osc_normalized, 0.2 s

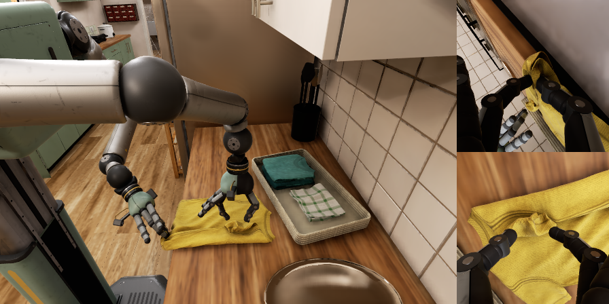R 540 -34 973, -5 -22 -97, -98 17 1, 40, tips 0 -30 145, 23 102 129, 0 28 146, -23 103 129. L 319 -46 930, 64 -61 -47, 4 63 -77, 0, tips 0 10 146, 23 -87 141, 0 -7 148, -23 -87 141. Base. Camera 524 -529 1524, 0 84 -55, 100 -3 -4

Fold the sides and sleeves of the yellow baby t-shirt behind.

[-0.002, -0.010, 0.032, 0.056, 0.007, 0.016, 0.36, 0.000, 0.000, 0.000, 0.000, 0.000, 0.000, 0.000, 0.000, 0.000, 0.000, 0.000, 0.000, -0.002, 0.001, -0.004, 0.000, 0.000, 0.000, 1.00, 0.000, 0.000, 0.000, 0.000, 0.000, 0.000, 0.000, 0.000, 0.000, 0.000, 0.000, 0.000, 0.000, 0.000, 0.000]
